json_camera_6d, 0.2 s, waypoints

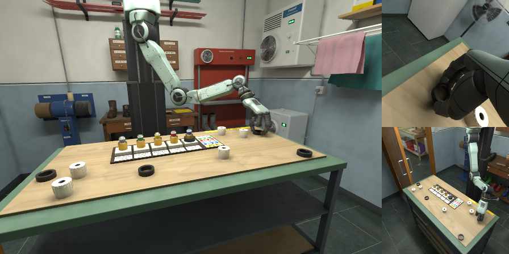R 345 15 918, 2 96 27, 55 22 -81, 43, tips 20 24 148, 31 86 150, 8 87 149, -13 48 78. Base. Camera 300, -2 -96 -27
{"arm": {"position": [0.345, 0.015, 0.918], "rotation": [0.837, -0.161, 0.523, 0.547, 0.217, -0.808], "gripper": 0.043, "thumb": [0.020, 0.024, 0.148], "index": [0.031, 0.086, 0.150], "middle": [0.008, 0.087, 0.149], "ring": [-0.013, 0.048, 0.078]}, "base": [0.000, 0.000, 0.000]}

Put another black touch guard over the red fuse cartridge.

{"arm": {"position": [0.344, 0.010, 0.918], "rotation": [0.837, -0.161, 0.523, 0.547, 0.217, -0.808], "gripper": 0.027, "thumb": [0.021, 0.037, 0.146], "index": [0.030, 0.080, 0.149], "middle": [0.008, 0.081, 0.148], "ring": [-0.013, 0.048, 0.074]}, "base": [0.000, 0.000, 0.000]}
